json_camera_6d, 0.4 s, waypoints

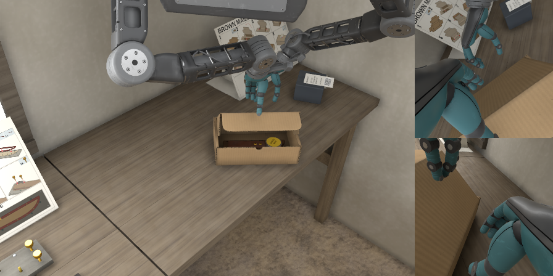R 204 -141 1463, 0 93 38, -100 -1 3, 52, tips 15 13 124, 21 80 125, 4 80 125, -12 81 122. L 157 -107 1288, -1 87 48, -3 48 -87, 96, tips 15 12 123, 21 -106 124, 4 -106 125, -13 -107 122. Base. Camera 966, 1 -76 -65
{"right": {"position": [0.204, -0.141, 1.463], "rotation": [-0.030, 0.377, -0.926, -1.000, -0.014, 0.026], "gripper": 0.052, "thumb": [0.015, 0.013, 0.124], "index": [0.021, 0.080, 0.125], "middle": [0.004, 0.080, 0.125], "ring": [-0.012, 0.081, 0.122]}, "left": {"position": [0.157, -0.107, 1.288], "rotation": [1.000, 0.021, -0.021, -0.028, 0.484, -0.875], "gripper": 0.096, "thumb": [0.015, 0.012, 0.123], "index": [0.021, -0.106, 0.124], "middle": [0.004, -0.106, 0.125], "ring": [-0.013, -0.107, 0.122]}, "base": [0.000, 0.000, 0.000]}

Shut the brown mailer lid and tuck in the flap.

{"right": {"position": [0.198, -0.136, 1.468], "rotation": [-0.036, 0.372, -0.928, -0.999, -0.008, 0.035], "gripper": 0.052, "thumb": [0.015, 0.013, 0.124], "index": [0.021, 0.080, 0.125], "middle": [0.004, 0.080, 0.125], "ring": [-0.013, 0.081, 0.122]}, "left": {"position": [0.165, -0.108, 1.294], "rotation": [0.999, -0.011, 0.047, 0.047, 0.463, -0.885], "gripper": 0.096, "thumb": [0.015, 0.012, 0.123], "index": [0.021, -0.105, 0.124], "middle": [0.004, -0.106, 0.125], "ring": [-0.012, -0.107, 0.122]}, "base": [0.000, 0.000, 0.000]}
